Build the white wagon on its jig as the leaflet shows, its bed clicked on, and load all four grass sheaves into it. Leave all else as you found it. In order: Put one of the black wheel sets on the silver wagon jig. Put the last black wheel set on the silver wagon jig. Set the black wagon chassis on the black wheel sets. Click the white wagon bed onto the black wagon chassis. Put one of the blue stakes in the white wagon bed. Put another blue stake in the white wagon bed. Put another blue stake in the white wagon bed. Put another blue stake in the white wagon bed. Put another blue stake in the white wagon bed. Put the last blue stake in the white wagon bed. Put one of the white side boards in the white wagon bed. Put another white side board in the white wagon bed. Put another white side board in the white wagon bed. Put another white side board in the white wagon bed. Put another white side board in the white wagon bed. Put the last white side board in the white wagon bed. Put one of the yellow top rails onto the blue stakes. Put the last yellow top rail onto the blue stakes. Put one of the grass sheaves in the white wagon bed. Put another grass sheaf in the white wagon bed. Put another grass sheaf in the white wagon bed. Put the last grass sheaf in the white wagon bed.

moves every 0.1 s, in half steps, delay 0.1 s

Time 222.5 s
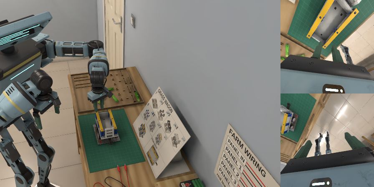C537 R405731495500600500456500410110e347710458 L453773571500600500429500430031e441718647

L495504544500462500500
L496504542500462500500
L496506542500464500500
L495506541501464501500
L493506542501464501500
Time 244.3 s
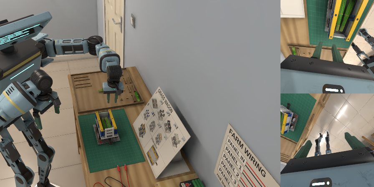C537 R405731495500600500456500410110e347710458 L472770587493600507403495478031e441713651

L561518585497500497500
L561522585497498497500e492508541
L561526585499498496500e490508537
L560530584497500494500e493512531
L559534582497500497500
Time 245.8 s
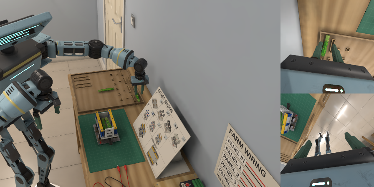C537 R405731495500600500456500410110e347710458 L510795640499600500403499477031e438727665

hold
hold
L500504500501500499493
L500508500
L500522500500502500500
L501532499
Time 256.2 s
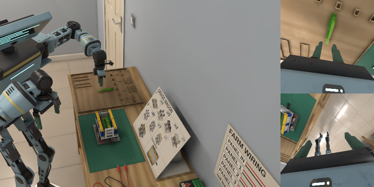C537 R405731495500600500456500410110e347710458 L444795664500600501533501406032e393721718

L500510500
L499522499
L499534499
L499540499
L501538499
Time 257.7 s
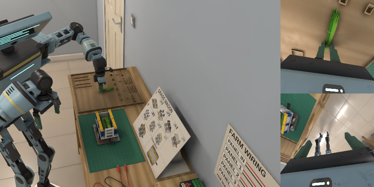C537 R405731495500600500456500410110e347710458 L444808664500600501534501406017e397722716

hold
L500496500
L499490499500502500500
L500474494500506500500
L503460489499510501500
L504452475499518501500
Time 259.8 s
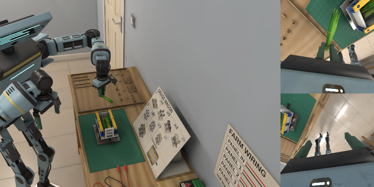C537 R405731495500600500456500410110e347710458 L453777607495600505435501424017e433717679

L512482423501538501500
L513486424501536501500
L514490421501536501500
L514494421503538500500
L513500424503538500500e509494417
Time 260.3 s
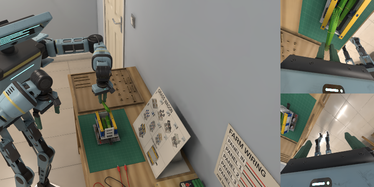C537 R405731495500600500456500410110e347710458 L456773585496600508412500452017e440715657

L512508428500536500500e506498422
L510520444500530500500
L507532461500522500500
L505524479499512499500
L502516493
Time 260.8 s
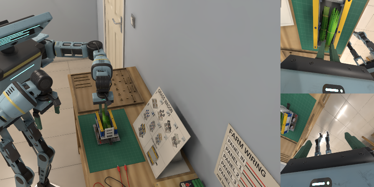C537 R405731495500600500456500410110e347710458 L459778569498599510402500478017e441716639

L500506500500502500500
L500502500
hold
hold
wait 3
L500504500
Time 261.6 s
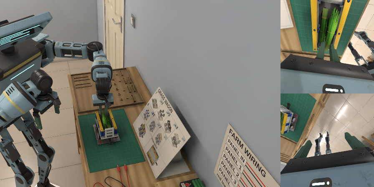C537 R405731495500600500456500410110e347710458 L459779569498599510402500480017e441717638

L500508500
L500518500
L500526500
L500526500
L500520500500498500500
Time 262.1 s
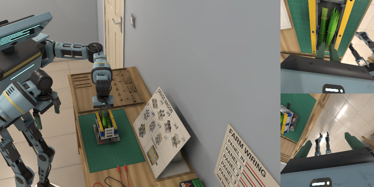C537 R405731495500600500456500410110e347710458 L459784569498599510402500479017e441719637

L500512500
L500506500
hold
L500500500500500500510
L500500500500500500504
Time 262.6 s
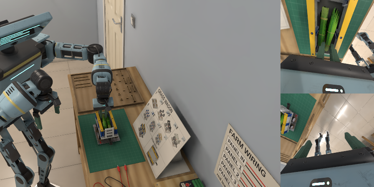C537 R405731495500600500456500410110e347710458 L459786569498599510402500479017e441721637

hold
L500496500
L500492500
L501480501
L500468500
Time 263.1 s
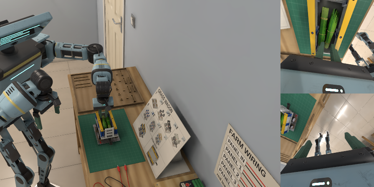C537 R405731495500600500456500410110e347710458 L459785569498599510402500479021e441721637

L501458499e499474501
L502452496497500500500e498470504
L504444493493500498500
L506438492490500498540
L509438492490500498540
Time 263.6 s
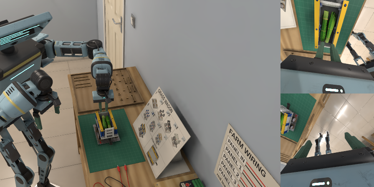C537 R405731495500600500456500410110e347710458 L459771568499600507402500479021e441714638

L509444492490500498540
L506462495493500498540
L503480497497500500540
L501494499500500500540
L501498499500500500529
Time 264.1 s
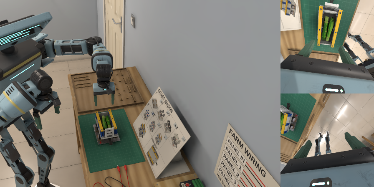C537 R405731495500600500456500410110e347710458 L461761566500600500402500479088e441710640

hold
hold
hold
hold
hold
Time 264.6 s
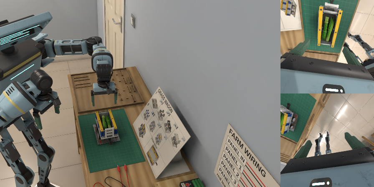C537 R405731495500600500456500410110e347710458 L461760566500600500402500479110e441710640

hold
hold
hold
hold
hold
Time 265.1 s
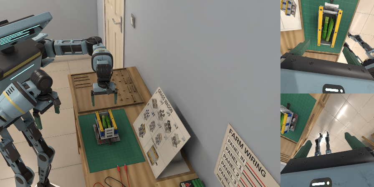C537 R405731495500600500456500410110e347710458 L461760566500600500402500479110e441710640

done
